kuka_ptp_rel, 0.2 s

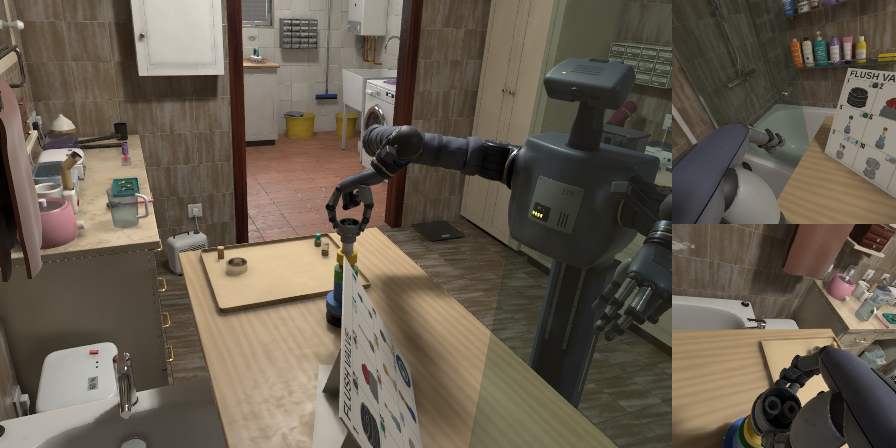R joints 98 41 -79 102 59 -106 110, 596 -210 253, 20 15 -97, 60 -80 0, 42, tips 15 17 124, 24 74 125, 6 76 126, -10 43 56, -22 42 51. L joints 88 81 -65 125 59 -73 83, 529 341 291, 41 -26 -88, -83 -51 -23, 96, tips 15 13 123, 24 -105 124, 6 -106 125, -10 -40 66, -21 -39 59. Torso joints 671. Base. Camera 1275 635 727, -55 -73 -40, -81 59 4

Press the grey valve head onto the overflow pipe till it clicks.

R: PTP_REL {A1 -0.58, A2 0.09, A3 -0.19, A4 0.20, A5 -0.43, A6 0.36, A7 0.27}
R: GRIP(26.8)
R: SET_thumb({thumb_x 2.4, thumb_y 18.6, thumb_z -8.4})
R: SET_index({index_x -1.4, index_y -9.6, index_z -3.2})
R: SET_middle({middle_x -0.8, middle_y -9.8, middle_z -4.5})
R: SET_little({little_x -0.4, little_y 0.0, little_z 1.1})
L: PTP_REL {A1 -0.03, A2 -0.08, A3 -0.04, A4 -0.11, A5 -0.04, A6 0.03, A7 -0.03}
